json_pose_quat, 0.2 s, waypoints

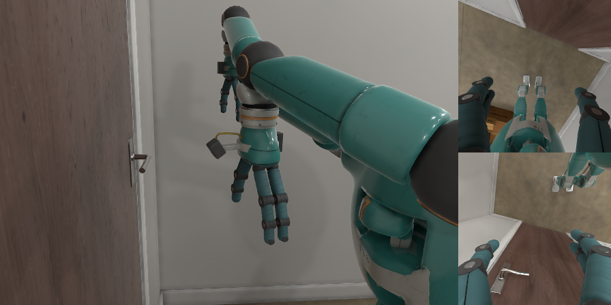R 313 -414 1174, 0 0 -100, -2 100 0, 116, tips 0 -67 146, 12 66 147, -12 66 147. L 440 -12 1077, 0 0 -100, 0 -100 0, 126, tips 0 75 145, 12 -74 147, -12 -74 147. Camera 679 453 1330, -37 -89 -28, -93 38 2
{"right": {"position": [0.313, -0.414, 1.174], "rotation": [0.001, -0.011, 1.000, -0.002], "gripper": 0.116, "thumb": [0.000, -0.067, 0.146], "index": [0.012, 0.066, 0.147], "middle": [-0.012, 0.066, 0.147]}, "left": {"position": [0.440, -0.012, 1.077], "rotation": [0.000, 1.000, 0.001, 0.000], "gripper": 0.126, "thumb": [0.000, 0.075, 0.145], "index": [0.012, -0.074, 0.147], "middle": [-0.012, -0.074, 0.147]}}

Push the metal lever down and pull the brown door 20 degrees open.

{"right": {"position": [0.329, -0.419, 1.172], "rotation": [0.010, -0.046, 0.999, -0.007], "gripper": 0.101, "thumb": [0.000, -0.059, 0.145], "index": [0.012, 0.056, 0.146], "middle": [-0.012, 0.056, 0.146]}, "left": {"position": [0.439, 0.012, 1.077]}}
